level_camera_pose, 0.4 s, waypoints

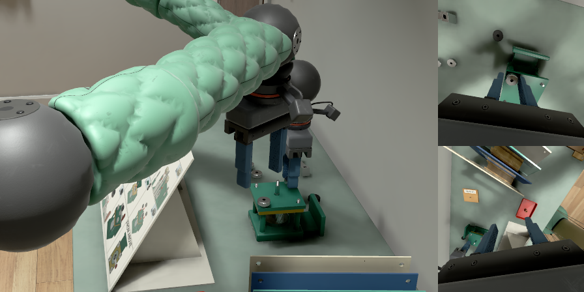R 73 533 939, 0 100 0, -72 0 -70, 58. L 162 748 1294, 0 100 0, 16 0 -99, 31. Camera 845, 1 46 89, 100 -2 0
R518633485500600500428500430058 L541687573500600500516500401031

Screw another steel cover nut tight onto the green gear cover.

L541687573500600500576500435031
